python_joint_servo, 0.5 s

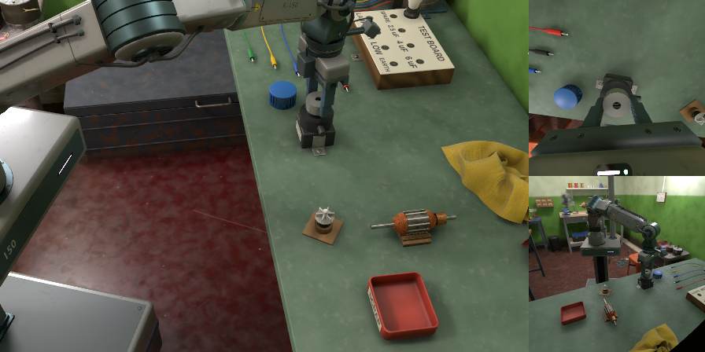R joints -7 59 50 68 -44 71 -161, 604 343 93, 0 1 -100, 60 -80 -1, 46. Torso joints 481. Camera 684 -535 809, -14 67 -73, 98 22 2
arm.servo_j([-0.130, 1.038, 0.875, 1.188, -0.767, 1.235, -2.804])
arm.gripper.move(0.046)
torso.move(0.481)

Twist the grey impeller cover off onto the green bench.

arm.servo_j([0.024, 0.911, 0.868, 1.361, -0.705, 1.190, -2.691])
arm.gripper.move(0.035)
